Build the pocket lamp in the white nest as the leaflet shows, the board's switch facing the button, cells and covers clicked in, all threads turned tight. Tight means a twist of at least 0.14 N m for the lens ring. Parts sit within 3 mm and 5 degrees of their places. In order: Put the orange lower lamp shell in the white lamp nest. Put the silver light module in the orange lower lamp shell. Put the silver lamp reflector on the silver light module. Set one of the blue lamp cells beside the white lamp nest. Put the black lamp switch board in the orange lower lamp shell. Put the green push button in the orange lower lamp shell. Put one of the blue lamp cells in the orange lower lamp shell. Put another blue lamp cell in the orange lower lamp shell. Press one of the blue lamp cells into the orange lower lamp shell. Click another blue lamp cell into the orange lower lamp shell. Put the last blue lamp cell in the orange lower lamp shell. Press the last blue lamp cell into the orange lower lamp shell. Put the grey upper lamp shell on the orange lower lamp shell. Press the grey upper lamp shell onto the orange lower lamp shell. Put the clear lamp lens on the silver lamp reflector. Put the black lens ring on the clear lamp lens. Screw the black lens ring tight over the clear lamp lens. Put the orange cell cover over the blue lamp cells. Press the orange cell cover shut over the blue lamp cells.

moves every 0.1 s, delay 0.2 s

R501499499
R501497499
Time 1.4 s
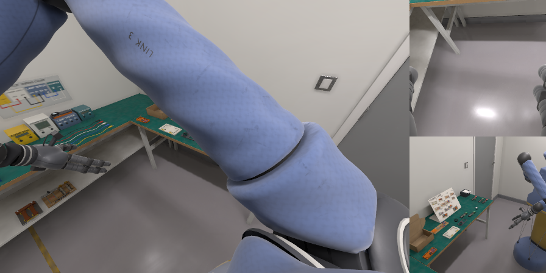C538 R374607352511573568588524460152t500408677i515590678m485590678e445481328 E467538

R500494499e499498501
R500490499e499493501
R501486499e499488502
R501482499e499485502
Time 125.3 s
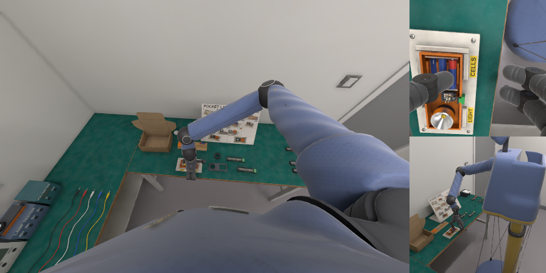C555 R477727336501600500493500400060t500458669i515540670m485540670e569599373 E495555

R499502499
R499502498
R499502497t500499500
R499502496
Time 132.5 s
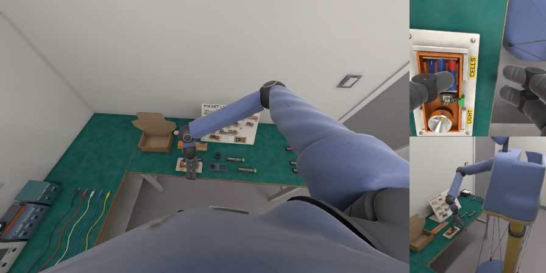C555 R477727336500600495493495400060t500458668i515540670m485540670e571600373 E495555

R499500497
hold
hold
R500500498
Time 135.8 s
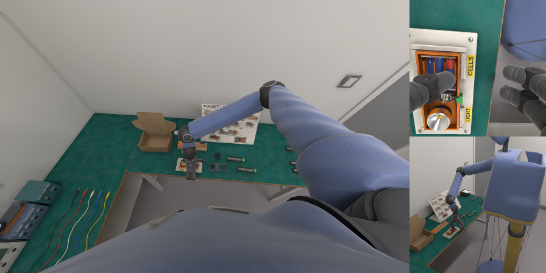C555 R477726336500600495493495400058t500460668i515540670m485540670e571599373 E495555

R497500504
Rt500499500
hold
hold
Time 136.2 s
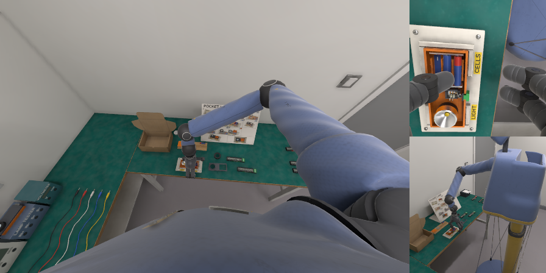C555 R476726338500600495493495400060t500458669i515540670m485540670e570599373 E495555

R500503499
R500506499
R499505499500501500500
R500506498500501500500
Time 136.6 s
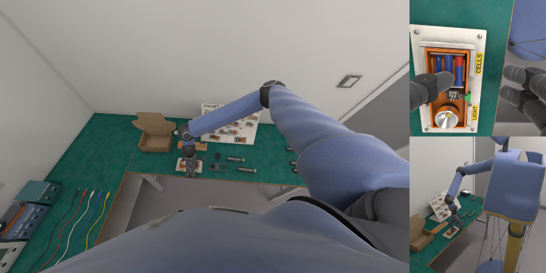C555 R476727339500600495493495400059t500459667i515540670m485540670e570599373 E495555

R501506498t500498502
R503505497
R504505497t500497503
R506505498t500497503
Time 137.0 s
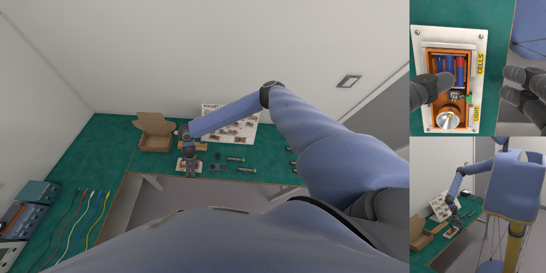C555 R476727339500600497493497400058t500460666i515540670m485540670e570600373 E495555

R507505498t500497503
R507505497
R505505497t500497503
hold
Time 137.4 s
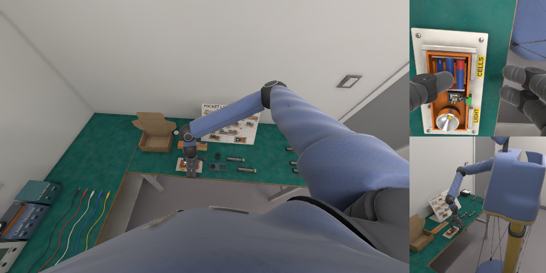C555 R478727339500600497493497400061t500457668i515540670m485540670e572600373 E495555

hold
Rt500500501
Rt500501501
R500501498
R499498498t500502500e501497501
R499496498499500500500
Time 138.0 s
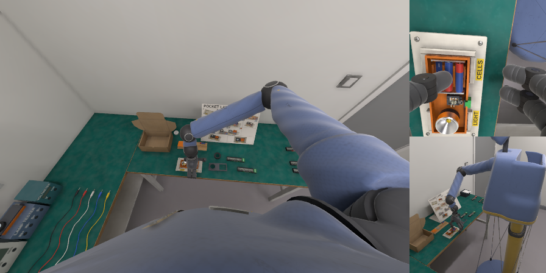C555 R478728339500600497493497400062t500456669i515540670m485540670e573600373 E495555

R498496497501500500500
R497497494503501500500t500502499
R497499493503500499500
R498501494502500499500t500500499
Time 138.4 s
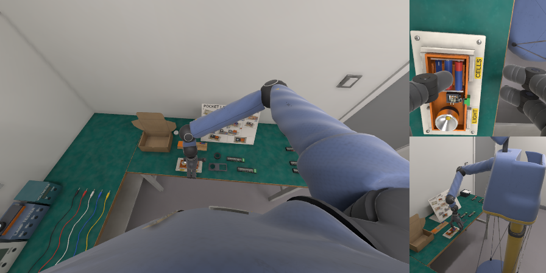C555 R478726338500600498493498400061t500457669i515540670m485540670e572599373 E495555

R498503497
R499504498
R499503498
R499502497
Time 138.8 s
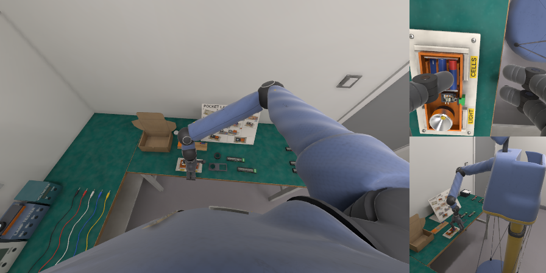C555 R477728336500600500492500400060t500458668i515540670m485540670e569600373 E495555

R499503495
R499504494
R499504493
R499504492t500502501
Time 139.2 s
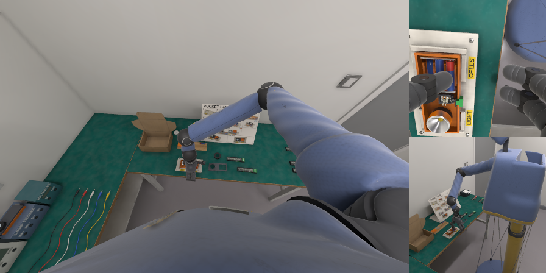C555 R477729336500600501492501400062t500456668i515540670m485540670e569601373 E495555

R499504492t500504501
R499503494494500500500t500506501
R500501496490499501500t500508500
R500501497489499501500t500510500
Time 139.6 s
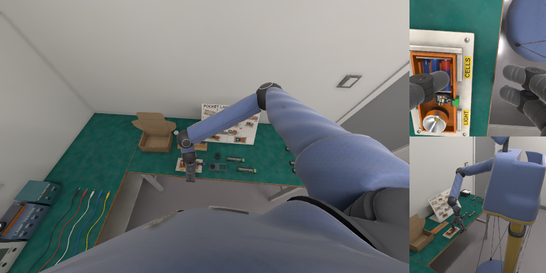C555 R477729334500600502492502400066t500452669i515540670m485540670e568602373 E495555

R499501498488500501500t500511499
R499501497488500501500t500511499
R500501496488500501500t500512499
R499502495t500512499
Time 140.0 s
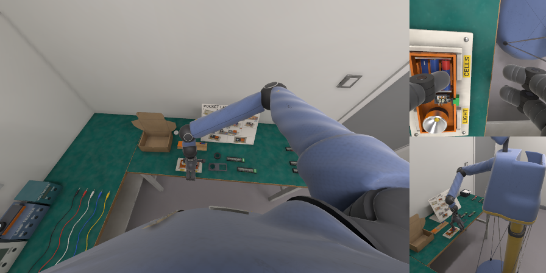C555 R477727335499599489492489401064t500453669i515540670m485540670e572601372 E495555

R499504494495499500500t500513499
Rt500513499
hold
Rt500514499
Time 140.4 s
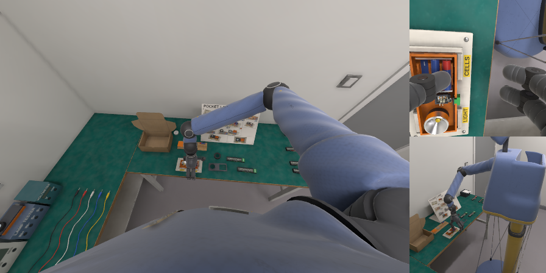C555 R477726335499598483493483402063t500454669i515540670m485540670e574601372 E495555

Rt500514498
Rt500515498
hold
Rt500515497
Rt500516497
hold
Rt500516497
hold
hold
Rt500517497
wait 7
Rt500517498
hold
Rt500518498
hold
Rt500517497
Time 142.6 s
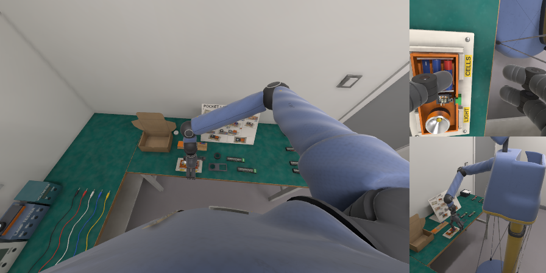C555 R477726335499599483492483402061t500456670i515540670m485540670e574600372 E495555

R499505491
hold
hold
Rt500517496
hold
hold
hold
Rt500516496
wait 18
Rt500516497
hold
hold
hold
hold
hold
hold
hold
Rt500515497
Rt500515496
hold
hold
hold
hold
Rt500516497
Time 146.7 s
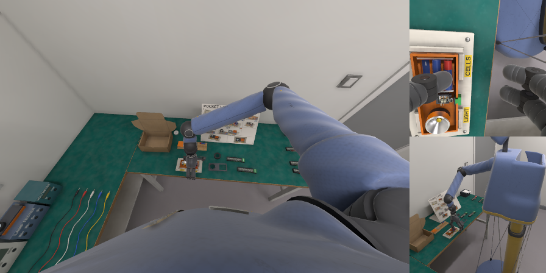C555 R477726335499599483492483402062t500456669i515540670m485540670e574600372 E495555

hold
hold
hold
hold
hold
hold
hold
hold
hold
Rt500516498
hold
hold
hold
hold
Rt500517497
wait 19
Rt500517496
hold
hold
hold
hold
hold
hold
hold
hold
hold
hold
Rt500516497
hold
hold
hold
hold
hold
R499504492492500500500
R499502493489500501500
R500502493487499501500e506504498
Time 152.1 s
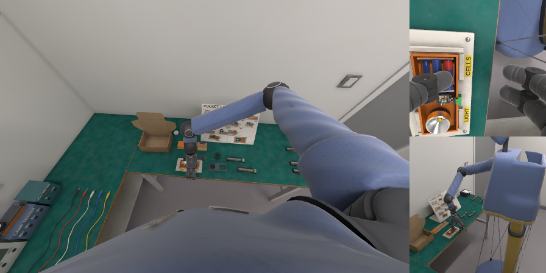C555 R477726335499599483492483402062t500456669i515540670m485540670e574600372 E495555

R500502494486499501500e504504498
R499503494486500501500
R499503493487500501500
R499504491490499501500
